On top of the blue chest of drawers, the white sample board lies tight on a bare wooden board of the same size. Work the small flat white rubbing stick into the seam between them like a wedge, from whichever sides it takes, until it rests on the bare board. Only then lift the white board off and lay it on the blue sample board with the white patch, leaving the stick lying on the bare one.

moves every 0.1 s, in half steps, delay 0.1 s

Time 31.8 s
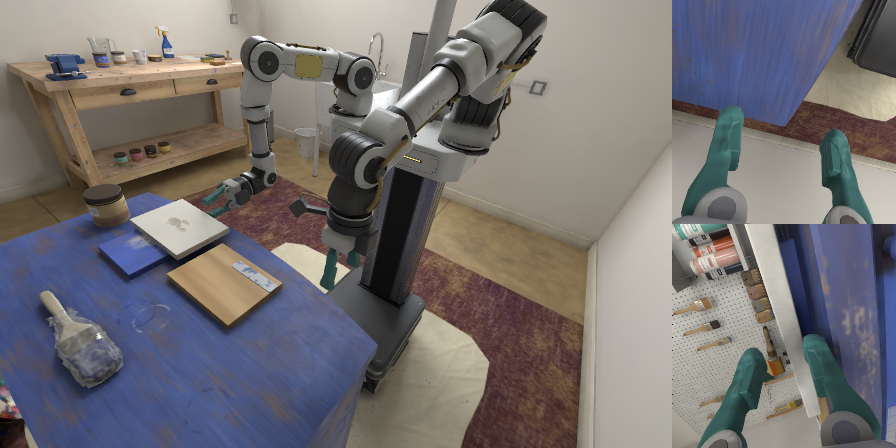C535 R426617421442517420510599513029e459532461 L511593343498600496559505581060e567506389

R494488490505500497500
R492496488
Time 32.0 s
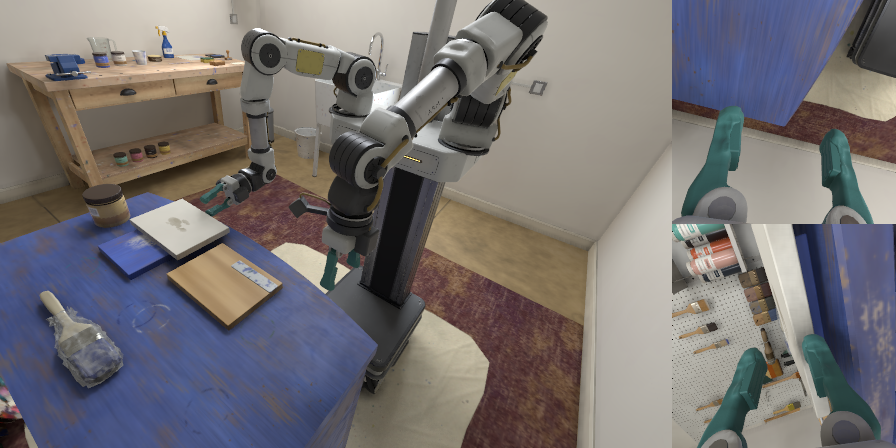C535 R425615420442520421512598516029e460528461 L511593343497600496559505581060e567506389

R492500488
R492500488
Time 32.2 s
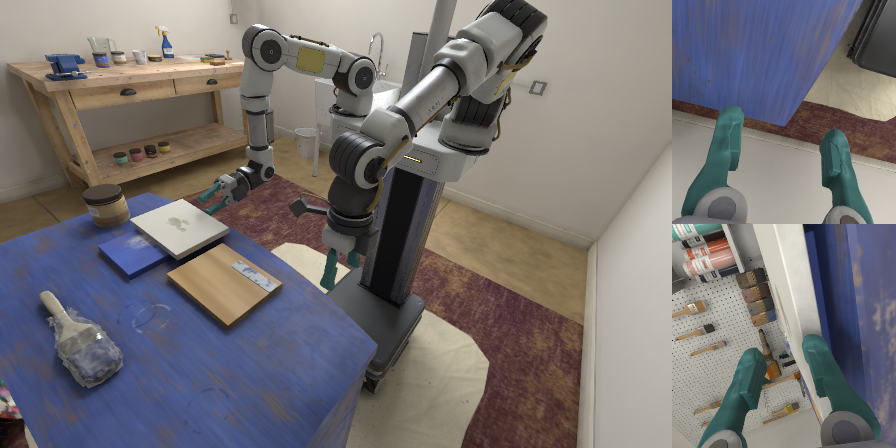C535 R425614418442521421512598517029e460527461 L511593343497600496559505581060e567506389

R491500488
R491502488
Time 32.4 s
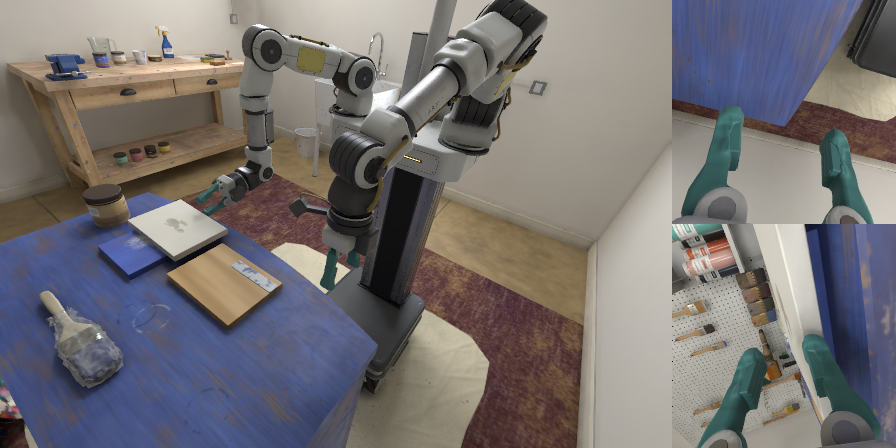C535 R424614417442521421512598517029e460527461 L511593343497600496559505581060e567506389

R491502488
R491502488
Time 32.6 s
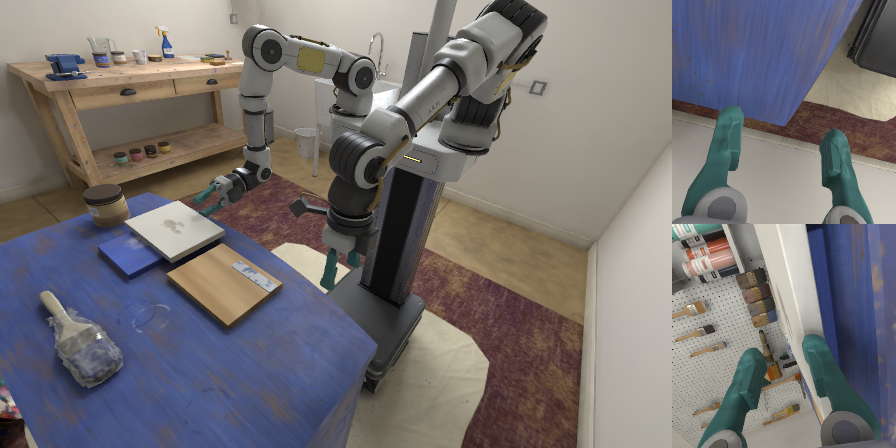C535 R423614416442521421512598517029e461527460 L511593343497600496559505581060e567506389

R491502488
R492502488
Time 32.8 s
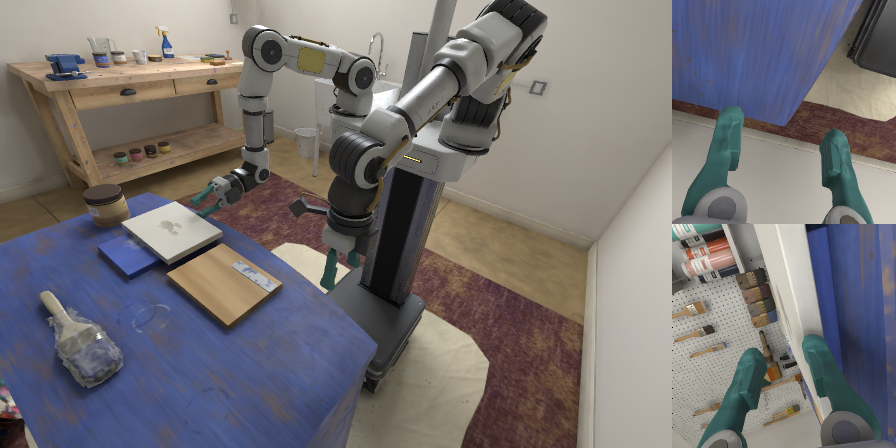C535 R421614414442521421512598517029e461528460 L511593343497600496559505581060e567506389

R492502488
R492502488
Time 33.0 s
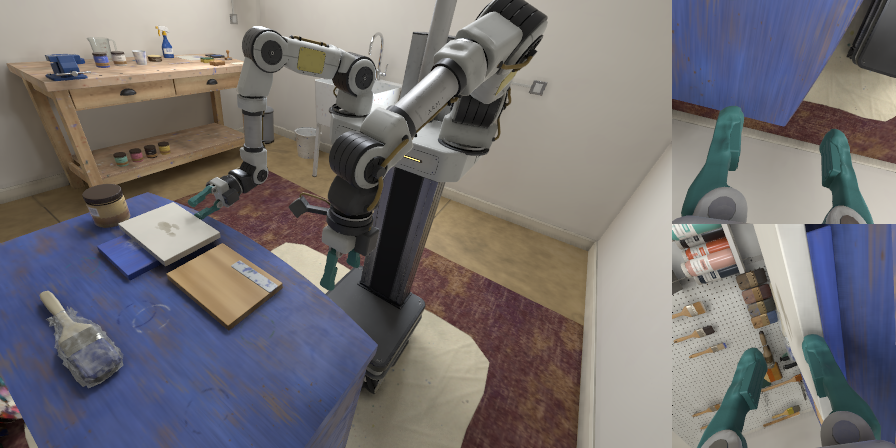C535 R421614413442521421512598517029e461528460 L511593343497600496559505581060e567506389

R492502488
R492500488
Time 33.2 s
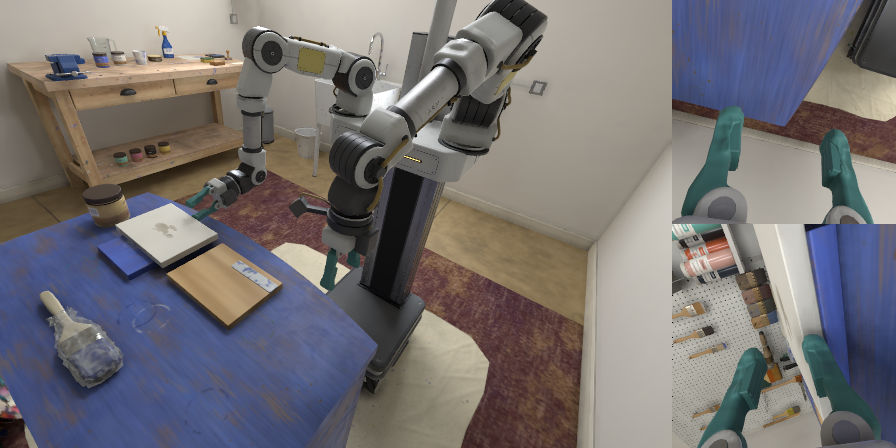C535 R420614412442521421512598517029e461528460 L511593343497600496559505581060e567506389

R492500488
R492502488
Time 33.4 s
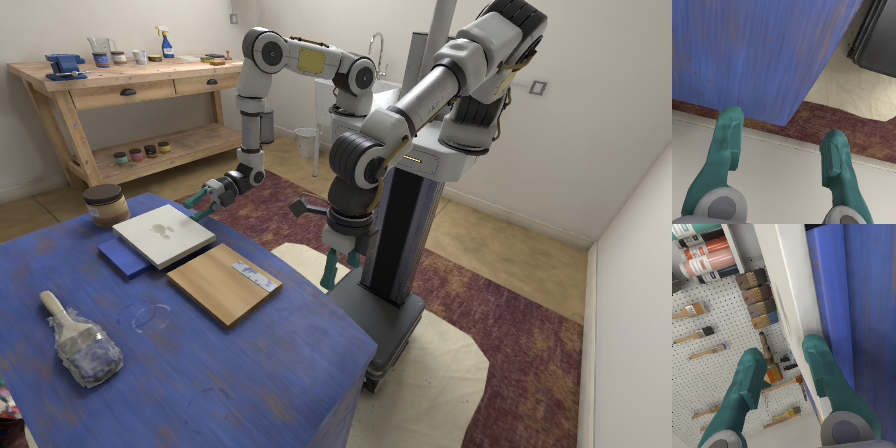C535 R419614410442521421512598517029e461528459 L511593343497600496559505581060e567506389

R491502488
R491502488
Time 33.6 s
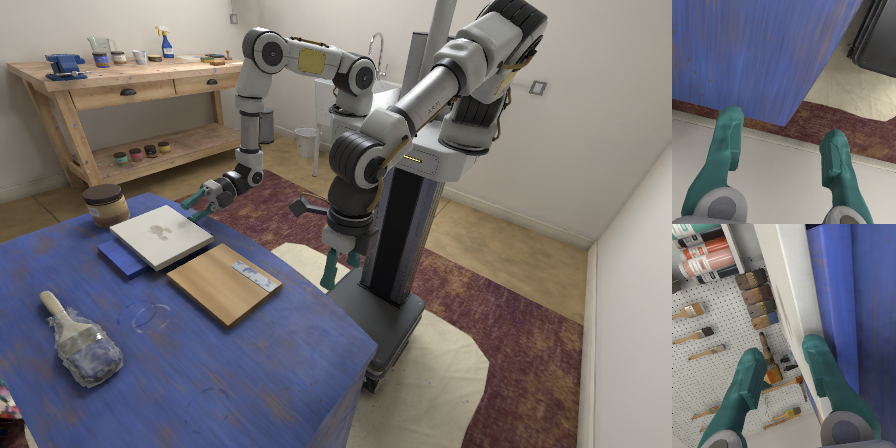C535 R418614409442521421512598517029e461529459 L511593343497600496559505581060e567506389

hold
hold
